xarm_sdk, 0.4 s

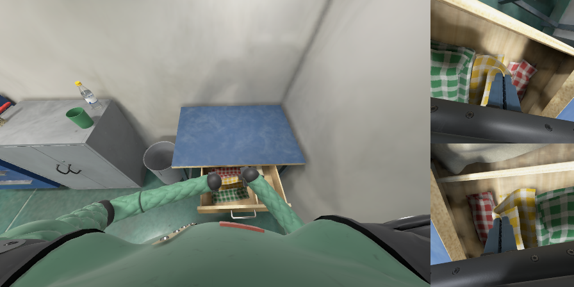R 499 -205 747, 35 1 -94, -93 -10 -35, 2. L 476 -11 749, 36 -1 -93, 93 10 35, 2. Base. Camera 130 -5 1655, 58 -3 -81, -5 -100 0
right.set_servo_cartesian([498.8, -204.8, 746.9, -159.4, -1.6, -84.3])
right.set_gripper_position(14)
left.set_servo_cartesian([475.6, -10.6, 748.7, 159.3, 2.7, 95.2])
left.set_gripper_position(17)
base.move(0.0, 0.0, 0.0)

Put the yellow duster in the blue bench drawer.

right.set_servo_cartesian([504.4, -206.1, 740.6, -159.0, -2.1, -84.8])
right.set_gripper_position(8)
left.set_servo_cartesian([485.3, -8.4, 741.5, 159.3, 2.2, 95.2])
left.set_gripper_position(2)
